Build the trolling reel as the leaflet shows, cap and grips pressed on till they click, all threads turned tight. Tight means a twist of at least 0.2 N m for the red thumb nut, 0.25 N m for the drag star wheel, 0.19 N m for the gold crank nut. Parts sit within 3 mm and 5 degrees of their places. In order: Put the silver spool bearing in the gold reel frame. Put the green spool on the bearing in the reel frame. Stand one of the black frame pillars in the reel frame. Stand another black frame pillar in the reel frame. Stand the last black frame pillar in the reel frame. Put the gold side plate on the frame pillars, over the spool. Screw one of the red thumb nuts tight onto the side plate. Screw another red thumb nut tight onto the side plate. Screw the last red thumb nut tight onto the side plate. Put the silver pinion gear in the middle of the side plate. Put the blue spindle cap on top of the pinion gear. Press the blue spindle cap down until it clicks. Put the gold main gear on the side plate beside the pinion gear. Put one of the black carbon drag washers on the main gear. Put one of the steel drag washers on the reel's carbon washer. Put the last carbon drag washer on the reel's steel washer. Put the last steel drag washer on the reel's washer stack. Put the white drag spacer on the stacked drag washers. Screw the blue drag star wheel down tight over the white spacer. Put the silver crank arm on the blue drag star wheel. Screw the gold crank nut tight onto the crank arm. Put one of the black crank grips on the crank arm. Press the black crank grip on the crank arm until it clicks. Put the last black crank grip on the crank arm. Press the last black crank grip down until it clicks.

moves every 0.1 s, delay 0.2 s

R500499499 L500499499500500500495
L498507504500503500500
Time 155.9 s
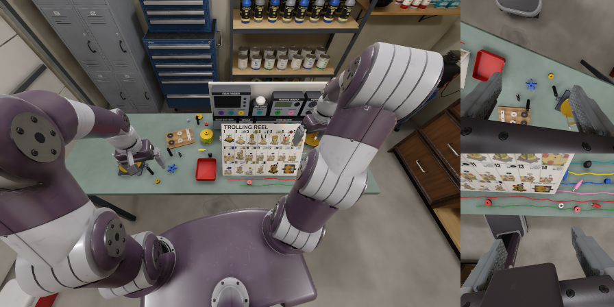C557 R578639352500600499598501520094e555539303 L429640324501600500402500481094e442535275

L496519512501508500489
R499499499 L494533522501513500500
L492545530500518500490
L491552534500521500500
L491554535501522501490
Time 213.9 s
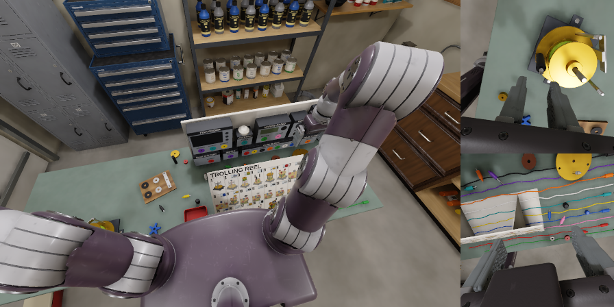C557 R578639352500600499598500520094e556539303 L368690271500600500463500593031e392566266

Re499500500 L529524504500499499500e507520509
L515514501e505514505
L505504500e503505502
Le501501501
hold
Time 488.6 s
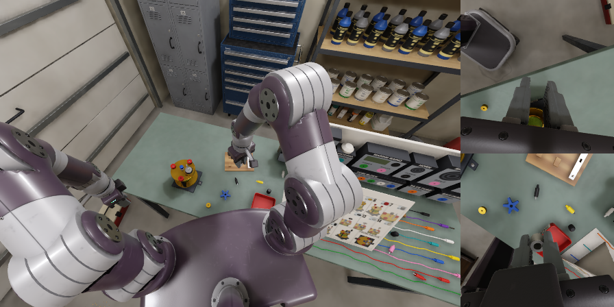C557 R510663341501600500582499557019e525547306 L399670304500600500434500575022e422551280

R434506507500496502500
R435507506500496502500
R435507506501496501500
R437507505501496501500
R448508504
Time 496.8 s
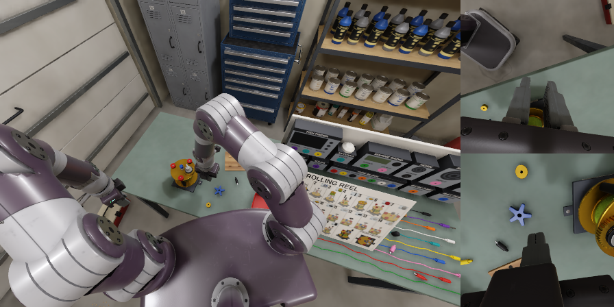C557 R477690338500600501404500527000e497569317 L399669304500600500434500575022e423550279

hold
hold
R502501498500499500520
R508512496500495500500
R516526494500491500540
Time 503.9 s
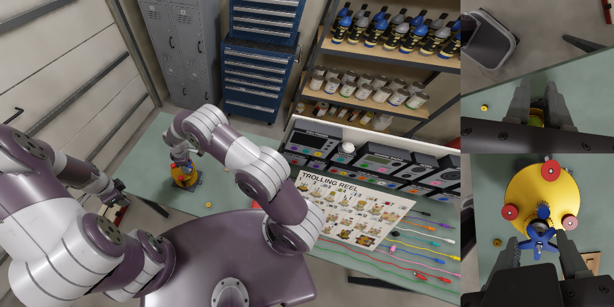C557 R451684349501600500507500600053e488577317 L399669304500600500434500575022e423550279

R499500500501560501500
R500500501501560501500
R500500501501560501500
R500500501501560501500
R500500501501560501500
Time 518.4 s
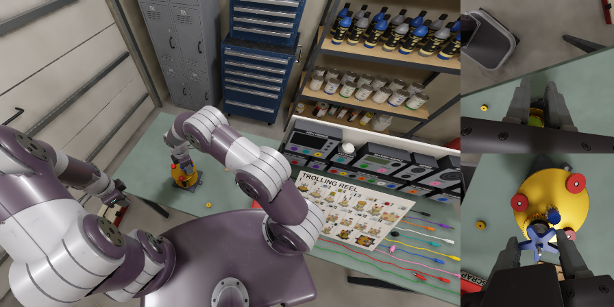C557 R452686349501600500464500593053e489579317 L400670304500600500434500575022e424551279

R501499499500558501500
R501499499500558501500
R501499500500558501500
R501499500500559501500
R501499500500559501500
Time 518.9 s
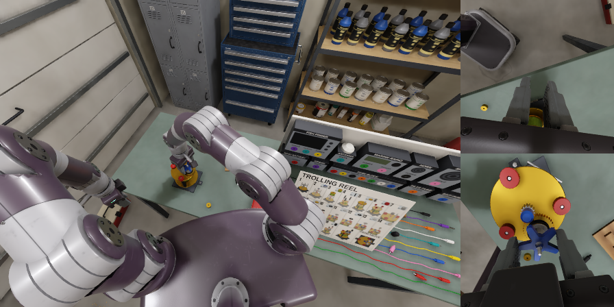C557 R451686349501600500566500576053e489579317 L400670304500600500434500575022e424551279

R501499500500558501500
R501499500500558501500
R501499500500558501500
R501499500500558501500
R502499500500558501500
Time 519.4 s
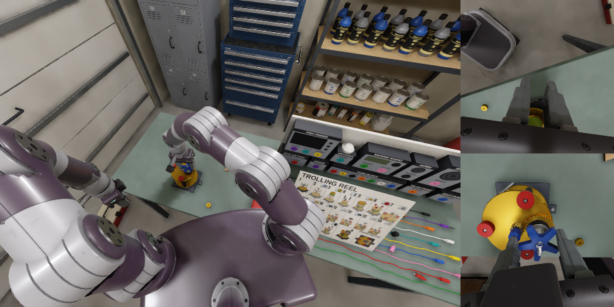C557 R451686350501600500597499477053e488579317 L399670304500600500434500575022e423551279

R502499500500558501500
R502499499500558501500
R502499499500559501500
R502499499501559501500
R502499499501558501500
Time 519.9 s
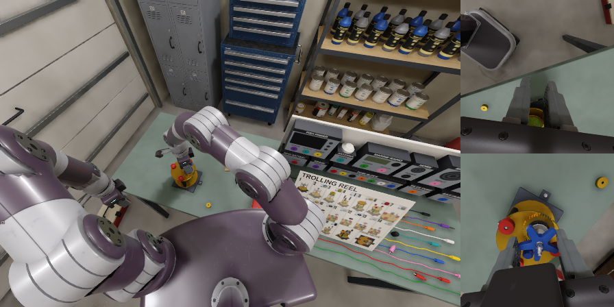C557 R451686350501600499525499403053e488580318 L399670304500600500434500575022e423551279

R501499499501545501500
R501499499501522501500
hold
hold
R501499500501500501513
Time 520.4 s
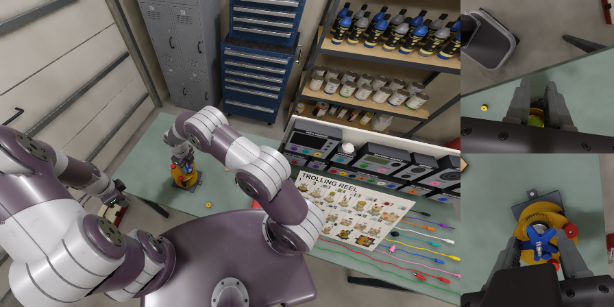C557 R452686350501600499453499412053e489579318 L399670304500600500434500575022e423551279

hold
hold
R501499499
R501499499500496500500
R501499498500476500500
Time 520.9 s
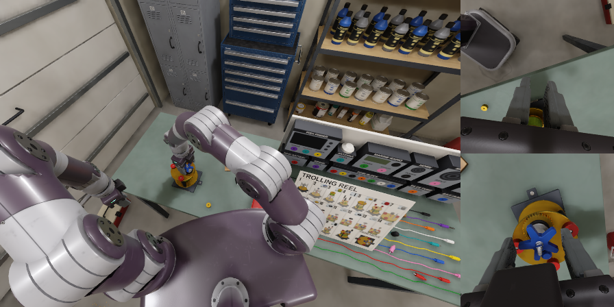C557 R452686350500600500453500412066e489579318 L399670304500600500434500575022e423551279

R500499497500454500500
R500499498501444500500
R501499499501442500500
R502499499500441500500
R502499499500442499500
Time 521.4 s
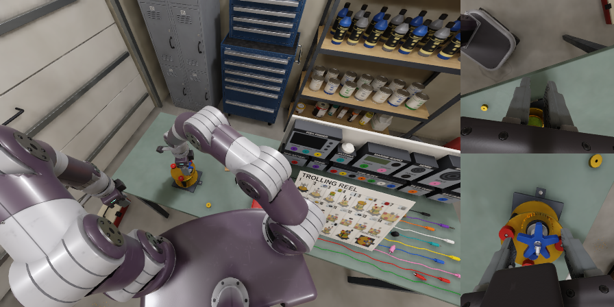C557 R451686350500600500518500402066e489579317 L399670304500600500434500575022e423551279

R501499499500442499500
R501499499500442500500
R501499499500442500500
R501499500501442500500
R501499500501442500500
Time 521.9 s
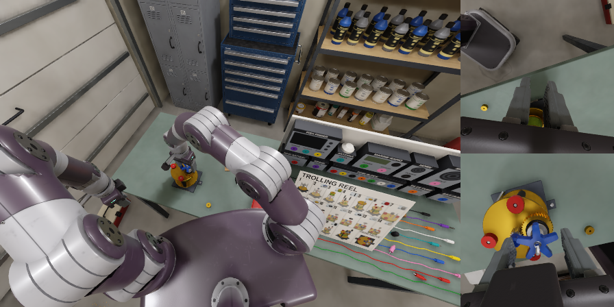C557 R452686349500600500596499470066e489579317 L399670304500600500434500575022e423551279

R502499499500442500500
R502500499500442499500
R501500499501442500500
R501499499501442500500
R501499499500442499500
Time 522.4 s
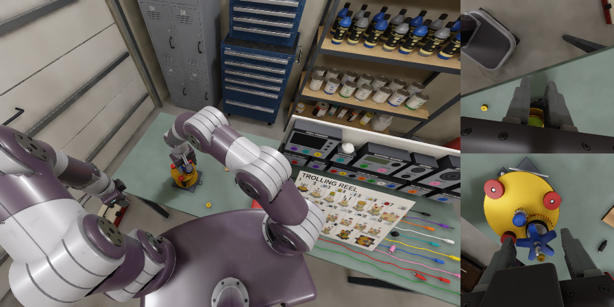C557 R451686350500600500571500571066e489579317 L399670304500600500434500575022e423551279

R502499499500442499500
R501499499500442500500
R501499499501441500500
R501499499501442500500
R501499499501442500500
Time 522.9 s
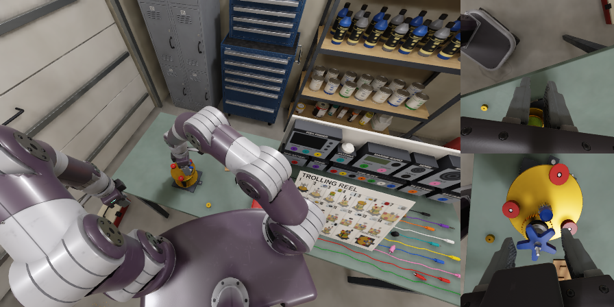C557 R451686350500600500470500595066e489579317 L399670304500600500434500575022e423551279

R502499500500442500500
R502499499500442499500
R501499499501442500500
R500499499501442500500
R500499498500446500500
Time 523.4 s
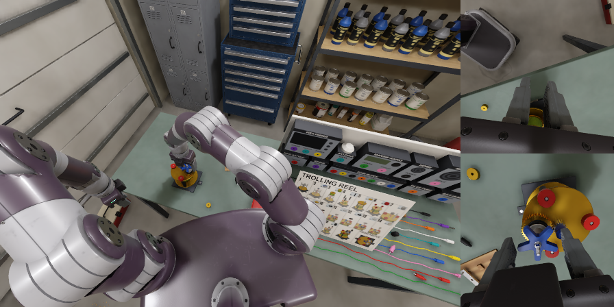C557 R451686349500600500402500518066e489579317 L399670304500600500434500575022e423551279

R500499498500466500500
R500499499500487500500
hold
hold
R501499500500501501477
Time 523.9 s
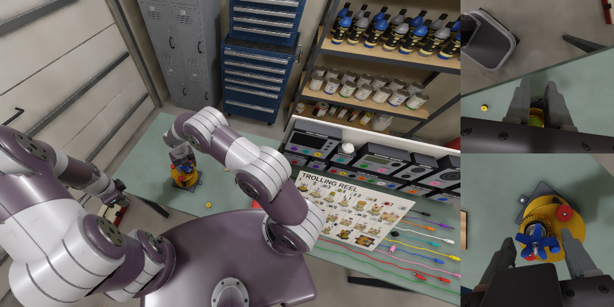C557 R451686349500600500410500456066e488579317 L399670304500600500434500575022e423551279

hold
R501499499
hold
R501499499501504500500
R501499499501524500500
